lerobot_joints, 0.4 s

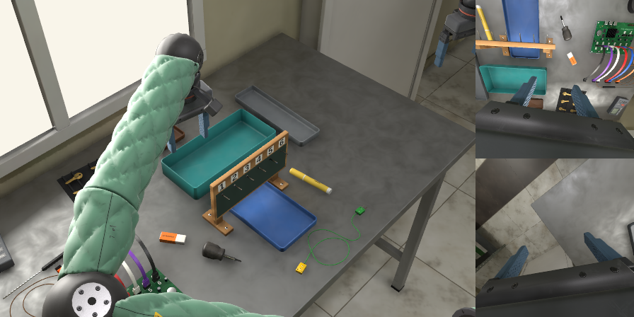R joints 118 56 -101 104 -72 98 -133, 734 -336 243, 0 0 -100, 0 100 0, 110. L joints 133 61 -116 104 112 -97 50, 705 414 271, -1 0 -100, -18 98 0, 69. Torso joints 493. Base. Camera -135 668 1093, 64 -28 -71, -41 -91 -1
{"right_j1.pos": 118.4, "right_j2.pos": 56.4, "right_j3.pos": -101.4, "right_j4.pos": 103.8, "right_j5.pos": -72.2, "right_j6.pos": 98.2, "right_j7.pos": -132.9, "right_grip.pos": 100, "left_j1.pos": 133.2, "left_j2.pos": 61.2, "left_j3.pos": -116.4, "left_j4.pos": 104.0, "left_j5.pos": 111.9, "left_j6.pos": -97.2, "left_j7.pos": 49.9, "left_grip.pos": 62, "t1.pos": 492.7, "forward.pos": 0.0, "left.pos": 0.0, "turn_left.pos": 0.0}

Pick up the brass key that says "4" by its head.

{"right_j1.pos": 118.5, "right_j2.pos": 56.5, "right_j3.pos": -101.4, "right_j4.pos": 103.8, "right_j5.pos": -72.2, "right_j6.pos": 98.2, "right_j7.pos": -132.9, "right_grip.pos": 100, "left_j1.pos": 131.8, "left_j2.pos": 60.5, "left_j3.pos": -119.4, "left_j4.pos": 98.7, "left_j5.pos": 109.8, "left_j6.pos": -94.7, "left_j7.pos": 61.4, "left_grip.pos": 32, "t1.pos": 492.6, "forward.pos": 0.1, "left.pos": 0.0, "turn_left.pos": 0.0}
